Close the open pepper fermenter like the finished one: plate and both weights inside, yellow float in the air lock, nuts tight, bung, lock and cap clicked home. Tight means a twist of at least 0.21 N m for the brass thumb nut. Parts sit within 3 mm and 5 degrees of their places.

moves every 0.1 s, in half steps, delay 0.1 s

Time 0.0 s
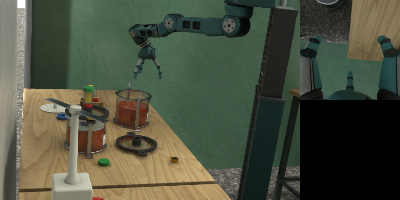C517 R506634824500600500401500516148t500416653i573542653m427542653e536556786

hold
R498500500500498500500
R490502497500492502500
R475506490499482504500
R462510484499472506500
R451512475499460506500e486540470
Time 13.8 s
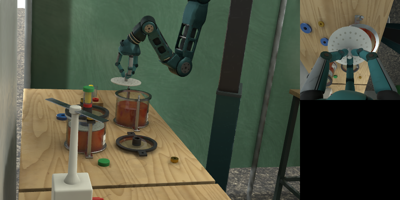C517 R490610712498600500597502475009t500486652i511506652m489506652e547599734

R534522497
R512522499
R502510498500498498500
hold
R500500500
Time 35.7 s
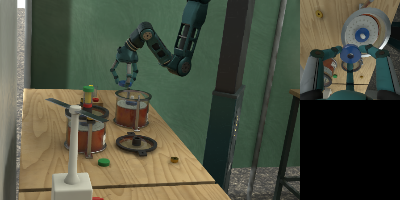C517 R489615703499600500597501476050t500468652i530517652m470517652e546598732

R549516517
R523524509
R506518502
R500508500i467482482m533482483
Ri467482482m533483483
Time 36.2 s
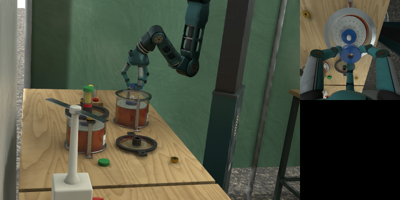C517 R496619705500600500597500476050t500468652i530517652m471517652e553599738

Ri467482482m533483483
R500500502i467482483m533483483
R495512514i467483483m533483483
R492526529i467483482m533483483
R492532529502500500500i467483482m533483483
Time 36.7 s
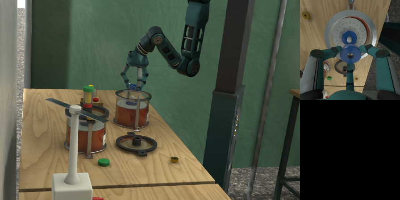C517 R495622709500600500597500476050t500468652i530517652m471517652e556599740

R493530522i467483483m533483483
R497526514i467483483m533483483
R499524508i467483483m533483483
R498530502i467483483m533483483
R500534500i467483483m533483483
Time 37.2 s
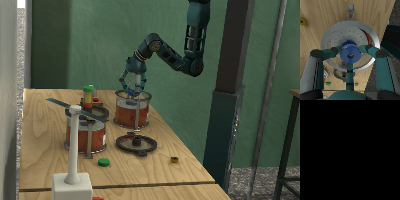C517 R494631712500600500597500476050t500468652i530517652m471517651e560599743

R500530500i466483483m533483483
R500526500i466483482m533483483
R500512500i466483482m533483483
Ri466483482m533483483
R500500500i466483482m533483483
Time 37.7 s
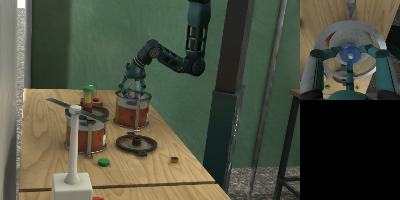C517 R494636712500600500597500476050t500468652i530517652m471517651e561599745

Ri466483482m533484483
Rt500520492i474487489m526487489
Rt500507498i490495498m509495498
Rt500499500i501500500m500500501
R500500500t500499500m499501500
R500500500t500499500i501501500m499501500
Rt500499500i501501500m499501500
Rt500494500i504503500m496503500
Rt500491500i506503500m494504500
Rt500494500i504502500m496502500
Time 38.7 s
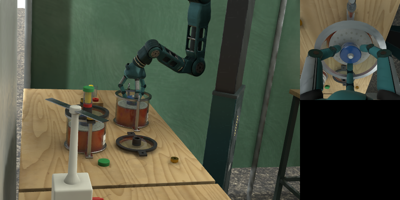C517 R494635712500600500597500476066t500459652i536521652m464521652e561599745

hold
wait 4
R500496500
R500480500
R498458502500502500500
R489438515502506500500
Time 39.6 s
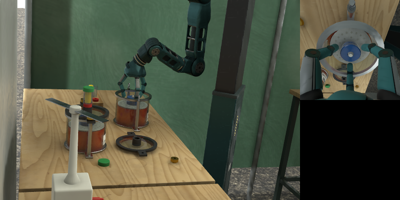C517 R494631712500600500597500475068t500458652i537521652m463521652e560599743

R474428534502512500500
R452438563502522498500
R435456588502528498500
R426476603502532498500
R423492607502532498500
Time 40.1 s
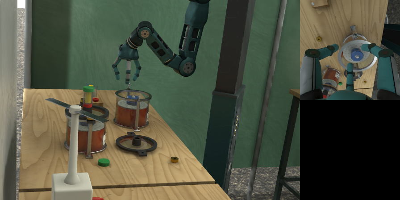C517 R480617731501600501590500456068t500458652i537521652m463521652e546599738

R423504607502532500500
R423512605502532502500
R423520605500532502500
R425526605500532502500
R425530607502532502500
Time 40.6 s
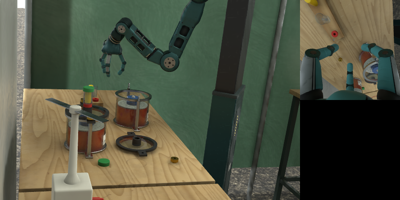C517 R460620760502600500572499431068t500458652i537521652m463521652e529595743

R425532605502530502500
R427532605502530502500
R429532605502530502500
R434536598500528504500
R443540584500524504500
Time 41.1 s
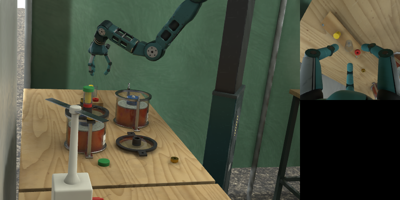C517 R441629789502600500550499414068t500458652i537521652m463521652e511585755

R463544554502516504500
R483542523502508502500
R496526504
hold
R500502498500500502500
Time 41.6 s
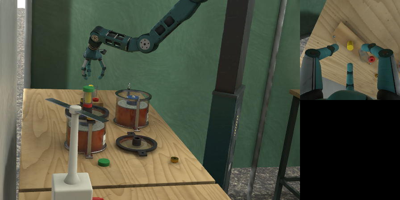C517 R436636797501600500543500410068t500458652i537521652m463521652e505580759

hold
R500504500t500503500i498499500m502499500
R500514498t500508500i493496500m507496500
R500526496t500512500i490494500m510494500
R500528496t500512500i490494500m510494500
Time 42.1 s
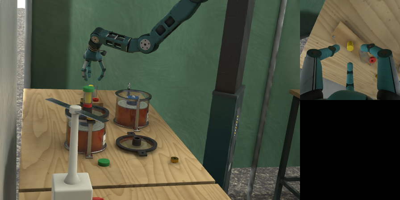C517 R436639796500600500543500410054t500465652i531518652m469518652e506580759

R500526498t500512500i490494500m510494500
R500524498t500512500i490494500m510494500
R500522500t500505500i490494500m510494500
R500520500500500502500t500505500i496497500m504497500
R500518500t500501500i498499500
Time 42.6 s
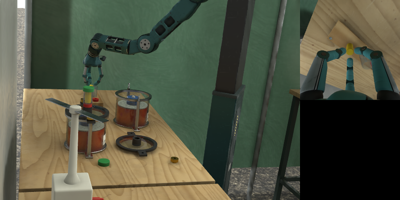C517 R436646796500600500543500410023t500480653i517510653m483510653e506580759

R502516500t500505499i496498498m504498498
R500512500t500502500i498499500m502499500
R500508500t500503499i497498499m503498499
R500508500t500505498i493496497m507496497
Rt500508496i489494494m511494494
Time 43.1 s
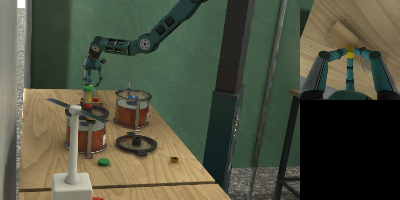C517 R436649796499600500543500410019t500483652i516509652m484509652e505580759

hold
Rm509495495
hold
hold
Rm509495496
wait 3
R500498500
R500482498
R500462496
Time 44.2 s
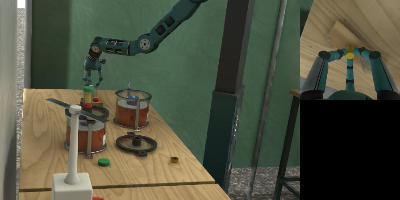C517 R436649796500600500543500410018t500483652i515509651m485509651e506580759

R501434486500496500500
R504412472500494500500
R511412447500492500500
R518426429500490498500
R520458433500490498500
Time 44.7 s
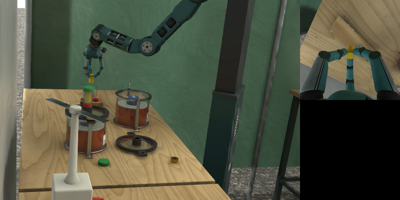C517 R438627785499600500549501413018t500483652i515509651m485509651e509584753

R515488447498492498500
R508514469
R503528490
R500522500
hold
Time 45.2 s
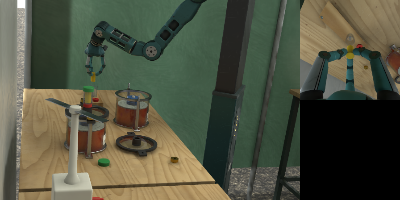C517 R440629778500600500552500414018t500483652i515509651m485509651e512586750

hold
hold
R505506508500500502500
R509512513500500504500
R509516513
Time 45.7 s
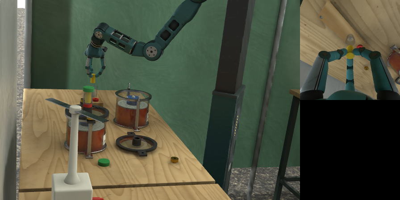C517 R441630779499600500552500414018t500483652i515509651m485509651e514587750

R507516510498500502500
R502514506
R500512504
R500518502
R500526500
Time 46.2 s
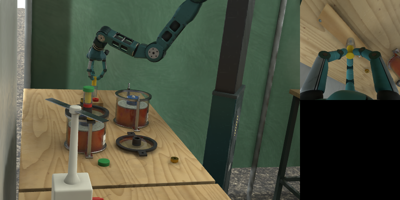C517 R442634781497600499552500414018t500483652i515509651m485509651e515588751

R502526500
R502524500
R500520500
R500514500
R500508500
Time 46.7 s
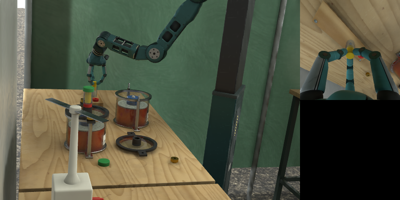C517 R442640781498600499552500414018t500483652i515509651m485509651e516589751

hold
hold
hold
Rt500503499i495497498m505497498
R500498500t500500501i499500500m501500500
Rt500499500i501500500m499500500
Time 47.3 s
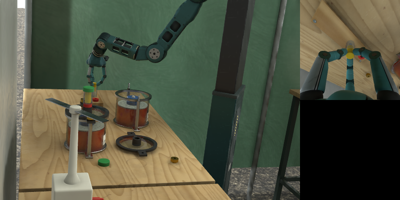C517 R442641781497600499552500414019t500482652i516509652m484509652e516589751

Rt500499500i501501500m499501500
Rt500498499i502501499m498501499
Rt500497499i502501499m498501499
Rt500491500i508504500m492504500
Rt500486501i512507501m488507501
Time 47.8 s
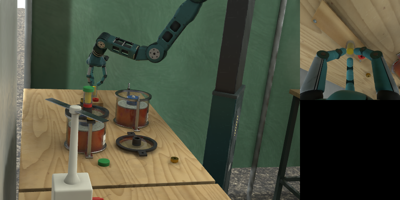C517 R442641781497600499552500414028t500477652i519511651m481511651e516589751

Rt500484501i515508501m485508501
hold
Rt500494500
hold
hold
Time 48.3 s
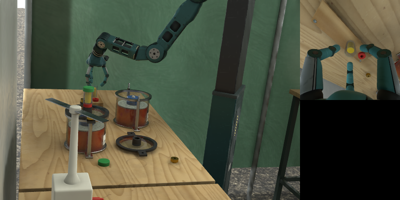C517 R442641781497600499552500414061t500461653i534520652m466519652e516589751

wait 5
R500490500
R500472500
R501460486500498500500
R504456462502496500500
R512464431502494498500
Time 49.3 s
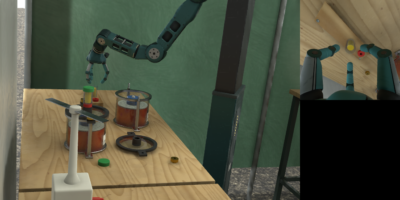C517 R442635779497600499553501415061t500461653i534520652m466519652e516589749

R518476401502490498500
R521486384502488498500
R522494378500488496500
R522494378500486496500
R522492378500486498500
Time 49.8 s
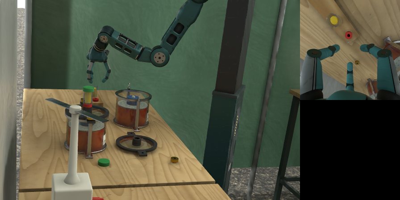C517 R447629750499600501561501421061t500461653i534520652m466519652e521592738

R520492380500486498500
R522492378498486498500
R524492378498488498500
R528494380498488498500
R535498384498486498500
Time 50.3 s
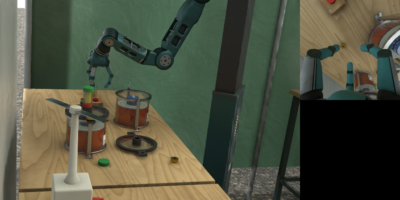C517 R454627713500600501571501430061t500461653i534520652m466519652e523591726

R541502385500484500500
R549506389500486500500
R557508392498486498500
R566512398498486498500
R574518403500486500500
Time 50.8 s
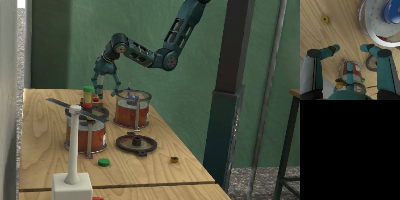C517 R466629685500600501580500439061t500461653i534520652m466519652e528590714

R580520409500486500500
R582522411498486498500
R581522413498486498500
R580520411498484500500
R579522415498484500500
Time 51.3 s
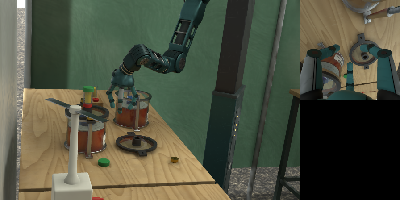C517 R490635657500600501588501452061t500461653i534520652m466519652e537589705

R573528423498486500500
R556532442498490498500
R532532468
R511526489
R502512498
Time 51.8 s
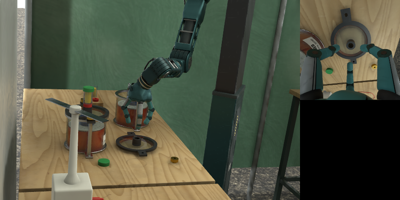C517 R502642644500600501591500459061t500461653i534520652m466519652e541586698

hold
hold
R500528502t500505500i496498500m504498500
R500556502500498502500
R500560502t500505500i496498500m504498500
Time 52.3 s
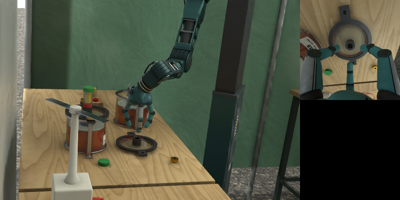C517 R503648644500600500591500459057t500464653i532519652m468519652e541586699

R500550500t500505500i496498500m504498500
R500536500t500505500i496498500m504498500
R500524502t500505500i496498500m504498500
R500512502t500505500i496498500m504498500
Rt500505500i496498500m504498500
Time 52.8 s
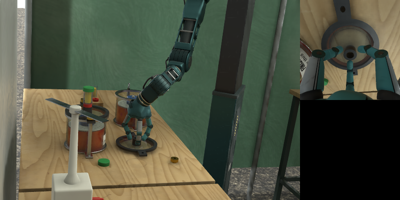C517 R502658644499600500592501460043t500471653i527515652m474515652e541586697

Rt500505500i496498500m504498500
Rt500505500i496498500m504498500
Rt500501500i496498500m504498500
Rt500499500i496498500m504498500
Rt500501500i499500500m501500500
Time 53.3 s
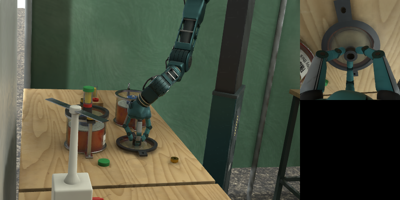C517 R502658644499600500591501460032t500476653i521512653m479512653e541586697

Rt500514495i486492493m514492493
Rt500525487i472484482m528484482
R500498500t500531481i464479472m536479472
R500480500t500529482m535480473
R498456502t500528483m534480474
R495424514500498500500
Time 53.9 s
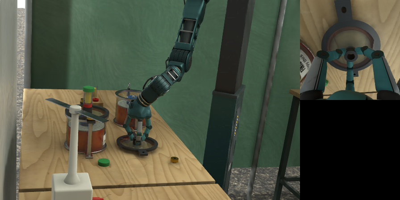C517 R502654644499600500592501460027t500480651i520512651m481511651e541587699

R490398527500494500500
R483388541500490500500
R475386550500488500500
R464390558498488500500
R454400565498488502500
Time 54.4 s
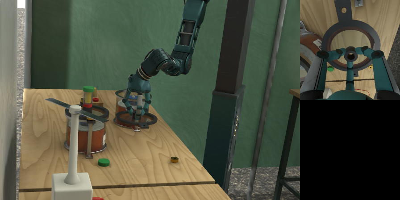C517 R498628654499600499594501467027t500480651i520512651m481511651e540590707

R445420578498490502500
R442438594500494502500i464480473m535481475
R445462608500498504500i464480473m535482475
R453480617500502504500i464480473m535482475
R466490622502506502500i464480473m535482475
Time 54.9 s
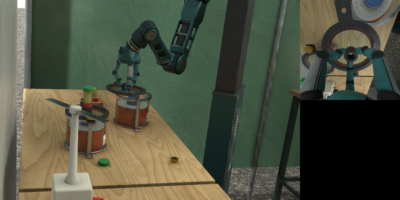C517 R484611679497600497596502472027t500480651i520512651m481511651e536594718

R478492624502510500500i464480473m535482475
R487494611502514498500i464480473m535482475
R494496591504514496500i464480473m535482475
R498510556504510496500i464480473m535482475
R500522526502506498500i463480473m535482475
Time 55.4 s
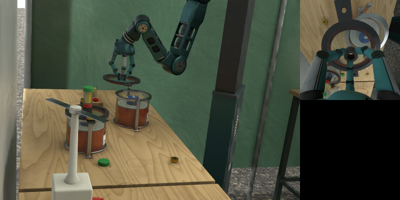C517 R479610709499600499593500462027t500480651i520512651m481511651e538596729

R501516508i463480473m535482475
R500504500502502500500i463480473m535483475
Ri463480473m535483475
Ri463480473m535483475
Ri463480473m535483475 B499500500
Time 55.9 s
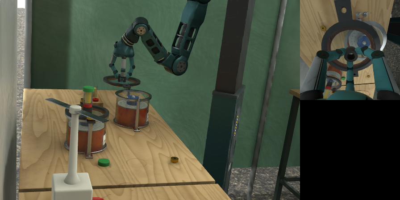C517 R479612710500600500592500461027t500480651i520512651m481511651e539597730

Ri463480473m535483475 B492500500
Ri463481473m535483475 B482500500
Ri463481473m535483475 B477500498
Ri463481473m535483475 B485500497
Ri463481473m536483475
